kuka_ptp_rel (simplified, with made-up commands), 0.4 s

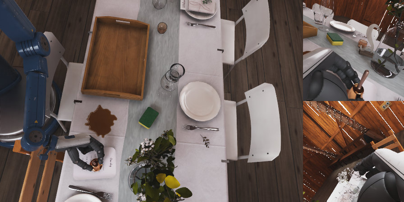R joints 9 15 -13 126 13 -48 90, 743 -89 402, 54 82 -17, 84 -55 1, 136, tips 21 -15 175, 30 148 177, 6 149 178, -18 150 173, -40 147 146. L joints 13 8 -33 89 -46 -80 143, 784 201 35, 79 0 -61, 0 -100 0, 30, tips 22 -39 177, 34 -88 178, 9 -93 178, -14 -57 85, -30 -57 77. Torso joints 464. Camera 930 240 1101, -18 31 -93, 65 75 12

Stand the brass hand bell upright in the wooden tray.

L: PTP_REL {A1 -0.48, A2 1.07, A3 0.92, A4 5.61, A5 1.28, A6 -2.67, A7 -3.92}
L: GRIP(14.8)
L: SET_ring({ring_x -0.8, ring_y 0.0, ring_z -2.1})
L: SET_little({little_x -0.6, little_y -1.2, little_z -3.2})
